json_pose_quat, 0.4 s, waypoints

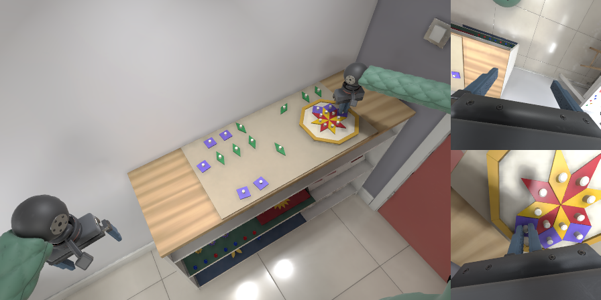R 726 -668 41, -1 -4 -100, 47 88 -4, 11. L 626 395 324, 0 0 -100, 0 100 0, 110. Base. Camera 263 186 990, 51 -26 -82, -55 -83 -8
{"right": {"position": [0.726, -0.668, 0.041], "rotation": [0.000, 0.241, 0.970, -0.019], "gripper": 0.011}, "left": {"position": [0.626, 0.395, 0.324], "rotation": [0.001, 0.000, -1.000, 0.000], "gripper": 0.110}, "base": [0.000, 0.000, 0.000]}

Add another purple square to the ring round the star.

{"right": {"position": [0.726, -0.668, 0.038], "rotation": [-0.003, 0.241, 0.970, -0.001], "gripper": 0.000}}
